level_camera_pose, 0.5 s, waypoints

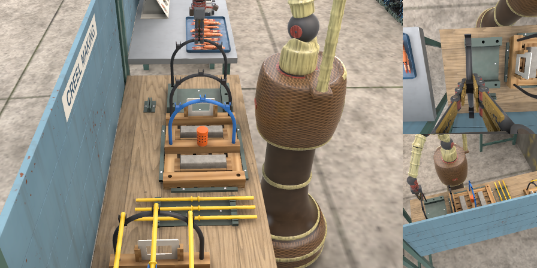R -3 1002 2077, 0 100 1, 4 1 -100, 15. Base. Camera 1324, 1 61 79, 100 -1 0
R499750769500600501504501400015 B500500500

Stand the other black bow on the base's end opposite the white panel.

R499704765500600501504501400000
